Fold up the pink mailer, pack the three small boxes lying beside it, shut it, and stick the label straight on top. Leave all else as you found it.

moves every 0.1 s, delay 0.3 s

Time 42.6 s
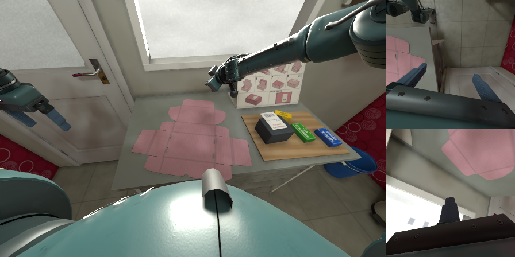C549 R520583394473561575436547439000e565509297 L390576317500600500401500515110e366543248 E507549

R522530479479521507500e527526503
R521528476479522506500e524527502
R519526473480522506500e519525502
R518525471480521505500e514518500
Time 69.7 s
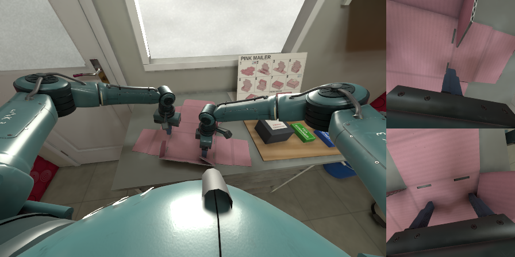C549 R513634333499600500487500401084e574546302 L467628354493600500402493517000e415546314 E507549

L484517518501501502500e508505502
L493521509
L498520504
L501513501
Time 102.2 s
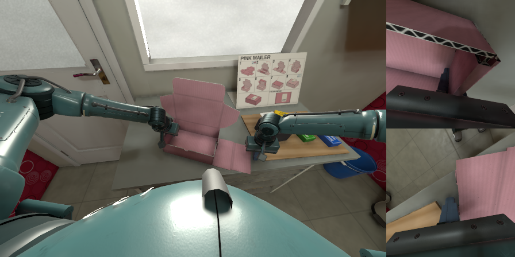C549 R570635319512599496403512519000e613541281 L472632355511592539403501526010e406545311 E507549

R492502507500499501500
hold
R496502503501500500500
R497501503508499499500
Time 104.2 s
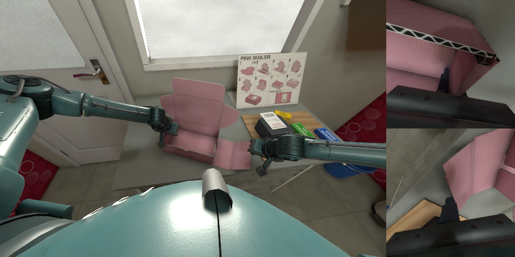C549 R564625323493588547408476531000e625545263 L472633355511592539404500526010e406545310 E507549

hold
hold
hold
R490498504502500508500
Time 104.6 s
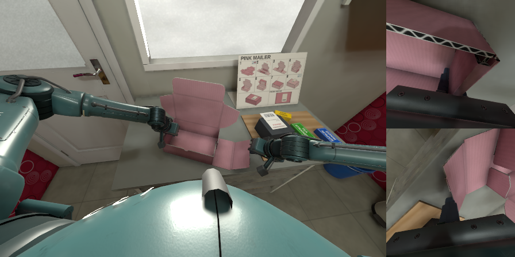C549 R562624323488586549409470530000e626545260 L472633354511592539404500526010e406545310 E507549

R482494506504499514500
R479494506505498516500e503502493
R479498507505498515500
R484509508502498509500
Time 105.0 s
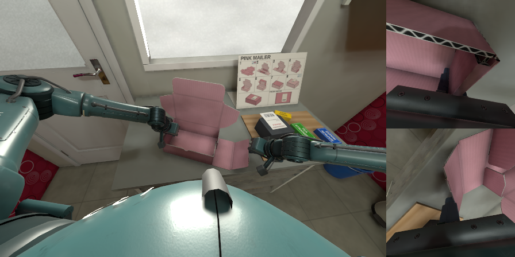C549 R560623324481584551412463529000e627546259 L472633354511592539404500526010e406545310 E507549

R488518509501497503500
R492527510500497501500
R495527510500497500500
R496517508
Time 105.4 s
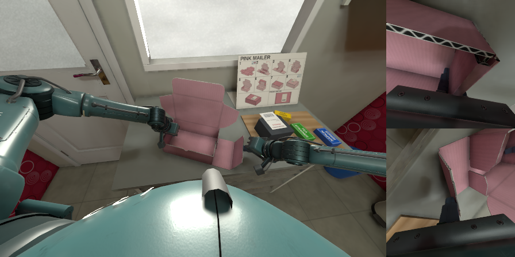C549 R553624326466577555419447524000e627548258 L472633355511592539404500526010e406545311 E507549

R495505508 L499517502
R496493509499500499500
R494486510
R491482509500500498500
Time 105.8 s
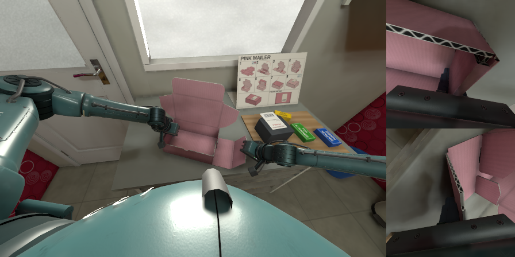C549 R551633329465577554418447522000e624554262 L472633355511591539403500526010e406545310 E507549

R488479507500500498510e496489510 L500517501502501499500
R484479508501500499509e495488512
R481481508501499500521e493493512
R477485508e491500513
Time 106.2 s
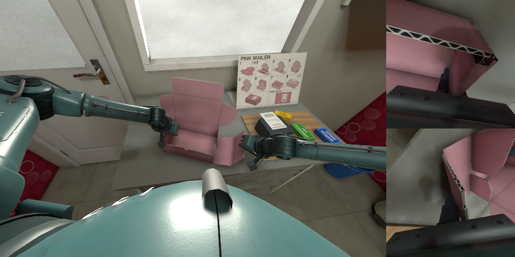C549 R549626331467579552417450523000e623550265 L471633355510591539403500525009e406545311 E507549

R476490508501500500524e489501516
R477494508501500499500
R479494508502499499517
R481491508502500501500
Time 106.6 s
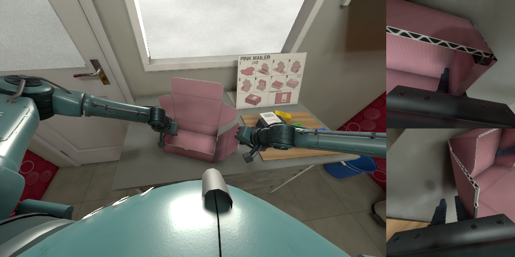C549 R543617333467579552417449523026e621545269 L471633355510591539403500525009e406545311 E507549

R482491507501500503509
R480496507500500501500
R477503508499500497500
R479512508498500493500e475502525
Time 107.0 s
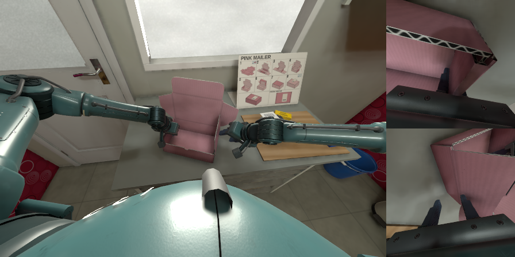C549 R534613335466578553417448522051e617545275 L472633355510591539403500525009e406545310 E507549

R484519506497500490500e472501525
R490522504497500488500
R496522502496500486495
R499521501495500485500
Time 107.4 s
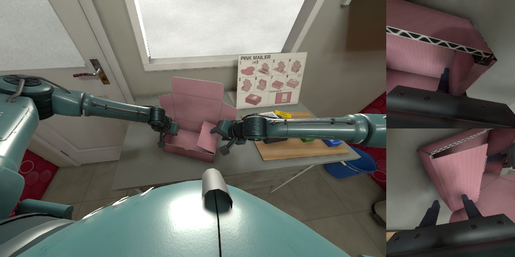C549 R526615338471580552414454523054e610546283 L471633355510591539403500525009e406545310 E507549

R501520502495500484492
R503520501495500484500
R504519501495500485488e475500513
R505513500496500487500e480497510
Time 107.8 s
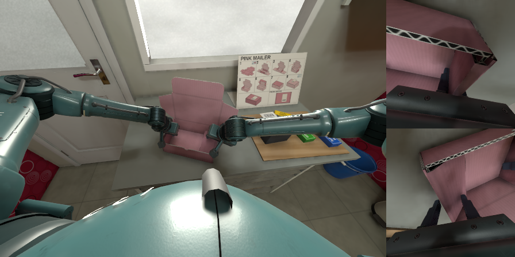C549 R524623338488587548407474525045e598547292 L472633355510591539403500525009e406545310 E507549

R506505500497500490485e485495507
R507501501498500494500
R508501500499500496490
R508500500499500496490
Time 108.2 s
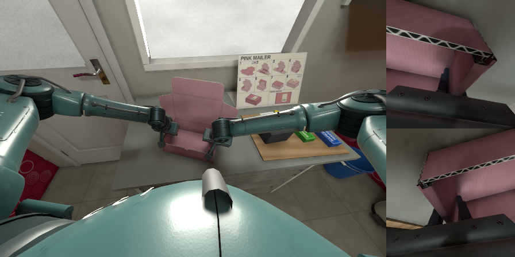C549 R525629338506590543404495526028e588547297 L472633355510591539403500525009e406545310 E507549

R508500501
R505501502500499498497
R505501502
R504501502500500499497
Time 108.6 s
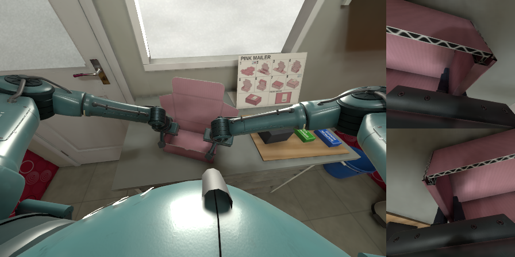C549 R527628337510591541404499527013e587545298 L472633355510591539403500526009e406545311 E507549

hold
hold
R504508502499500497503
R505515501499500495500
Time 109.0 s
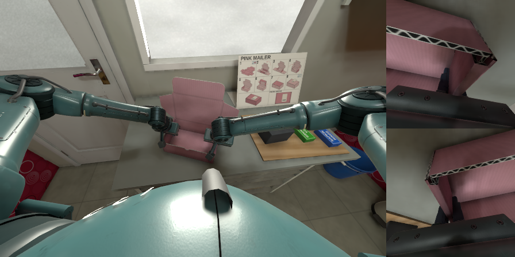C549 R528628337511591541403499526010e587545298 L472633355511591539403500526009e406545311 E507549

R505519500499500496500
R506519499499500497500
R507519499498500497500
R508521498
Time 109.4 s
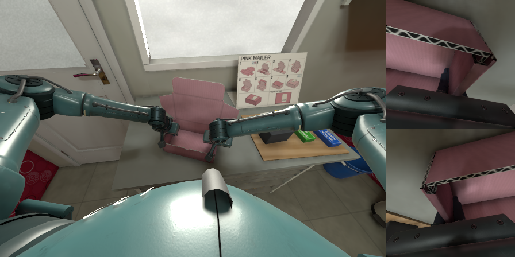C549 R528631337514590541404503526013e586546299 L472633355511591539403500526009e407545311 E507549

R508521498
hold
hold
R506514500502500499519 L498513501502500499523
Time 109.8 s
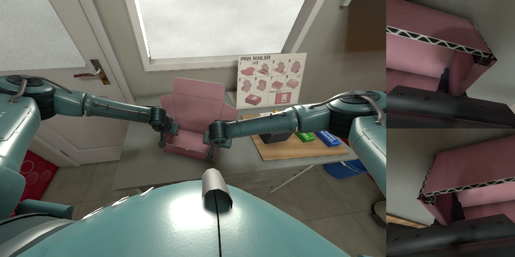C549 R528633337514591539403504525013e585548299 L472633355511591539403500526009e407545311 E507549

R505510500503500501500 L499509501
R504506501504500502500e505500498 L499505502
R503500501504500503500 L500500502502501500500
R503489500 L499490502
